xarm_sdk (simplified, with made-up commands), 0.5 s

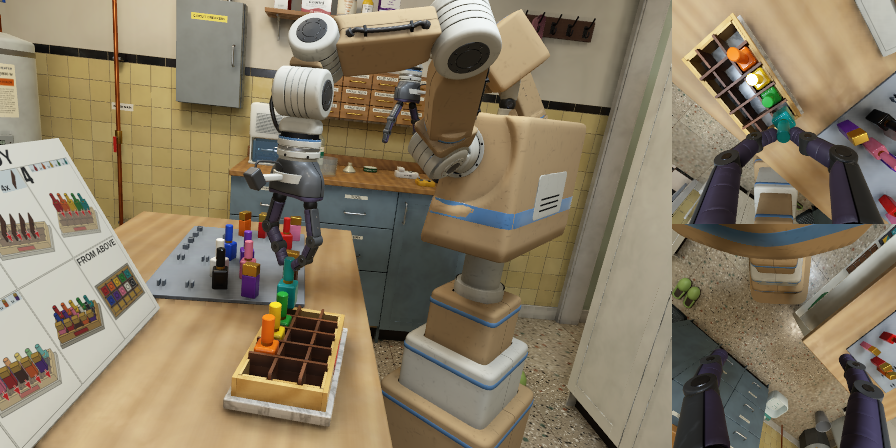R 279 50 1140, 0 0 -100, 0 100 0, 126, tips 0 -74 146, 0 74 147. L 28 661 991, -1 1 -100, 100 8 -1, 10, tips 0 13 145, 0 -13 146. Base. Camera -418 1071 1223, 64 -72 -27, -73 -68 10
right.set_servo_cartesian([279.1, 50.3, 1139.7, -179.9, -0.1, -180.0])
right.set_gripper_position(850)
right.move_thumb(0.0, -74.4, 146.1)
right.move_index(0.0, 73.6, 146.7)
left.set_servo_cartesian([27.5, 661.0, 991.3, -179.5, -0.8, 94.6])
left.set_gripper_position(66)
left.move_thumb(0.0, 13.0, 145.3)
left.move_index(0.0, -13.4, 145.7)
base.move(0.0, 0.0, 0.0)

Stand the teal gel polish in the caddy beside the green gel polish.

right.set_servo_cartesian([279.1, 50.5, 1139.6, -179.9, -0.1, -180.0])
left.set_servo_cartesian([25.5, 661.6, 978.8, -179.5, -0.9, 94.6])
left.set_gripper_position(0)
left.move_thumb(0.0, -1.6, 138.4)
left.move_index(0.0, 8.0, 135.0)
